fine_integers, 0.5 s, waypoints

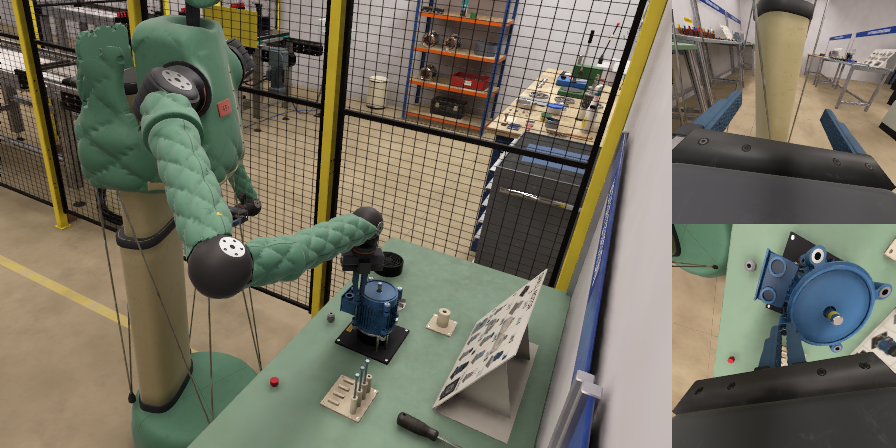R 598 -239 190, -1 1 -100, 96 28 0, 9. L -27 354 -4, -38 -92 4, -92 37 -11, 110. Base. Camera 656 -1449 1036, -10 88 -47, 99 15 7
59782,-23884,18961,-18870,-25025,-18,881,-2732,35372,-396,8329,-13960,10108,11000,0,0,0

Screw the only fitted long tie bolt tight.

59869,-23920,18902,-10338,-29609,82,2381,-2720,35379,-398,8331,-13956,10106,11000,-1,-3,-5
